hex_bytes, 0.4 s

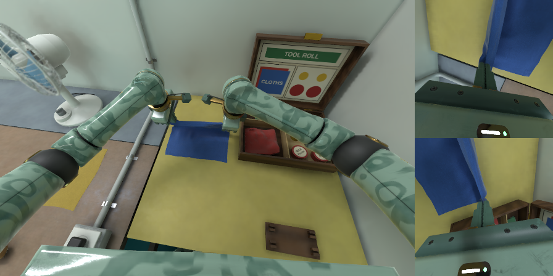R 74 465 396, -2 94 34, 13 -34 93, 2. L -132 470 426, 11 95 31, -14 32 -94, 1. Base. Head 3 54. Camera 1328, 0 81 58, 100 0 0

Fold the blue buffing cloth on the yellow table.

7F86CC80E8F17FB7F3F4F80191882770981280DFFF800800800800800
